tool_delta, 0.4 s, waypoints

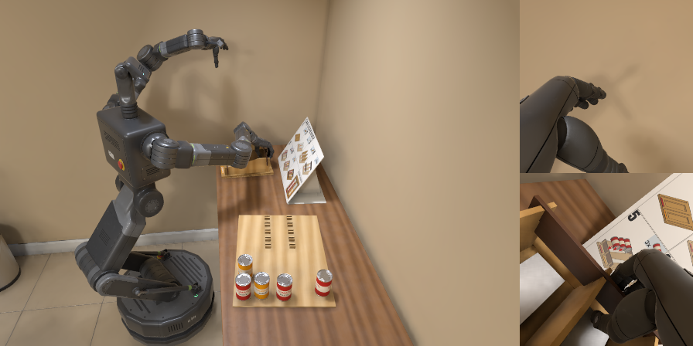R 35 993 1635, 13 99 -4, 91 -11 39, 22, tips 16 29 124, 18 66 126, 4 65 125, -13 63 121, -27 64 109. L -183 477 1718, 19 87 46, -33 50 -80, 96, tips 15 12 123, 21 -106 124, 4 -106 125, -13 -107 122, -28 -104 102. Base. Camera 1843, 1 56 83, 100 -1 0

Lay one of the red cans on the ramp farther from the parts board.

R500501494500500500502t500498500i504500500m500501500r500504500l500505500 L500500500
